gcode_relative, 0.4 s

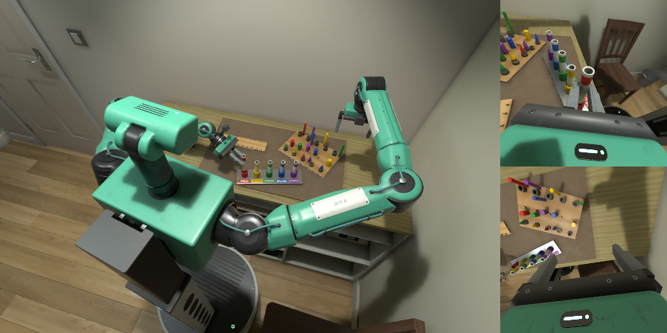R 649 -412 282, -1 0 -100, 18 -98 -1, 110. L 439 -28 125, -13 -89 -43, -99 15 0, 17. Base. Camera -183 -379 1044, 53 27 -80, 44 -90 -1

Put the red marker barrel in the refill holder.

T2 G91 G1 X0.1 Y-1.3 Z-20.3 A0.0 B0.0 C0.0 S12.8
